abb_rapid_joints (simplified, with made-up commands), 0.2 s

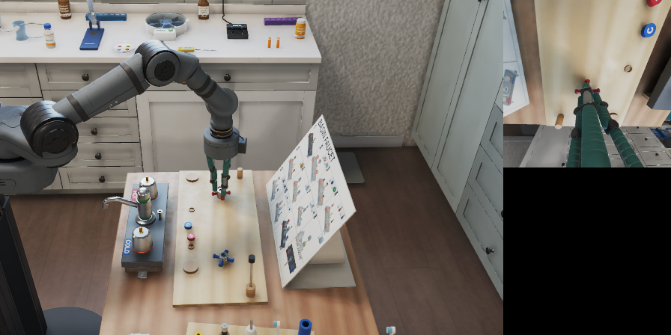R joints 37 -65 62 78 -12 46 56, 581 112 47, 0 0 -100, -65 -76 0, 22. Torso joints 869. Base. Camera 532 -1168 1093, 9 79 -60, 100 -8 4
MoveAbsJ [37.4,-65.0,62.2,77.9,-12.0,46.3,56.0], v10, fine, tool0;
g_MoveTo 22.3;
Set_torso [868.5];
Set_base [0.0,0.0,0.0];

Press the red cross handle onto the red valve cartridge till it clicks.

MoveAbsJ [38.9,-67.1,58.4,81.2,-12.2,46.9,53.5], v100, fine, tool0;
g_MoveTo 11.8;
Set_base [-0.1,0.0,0.0];
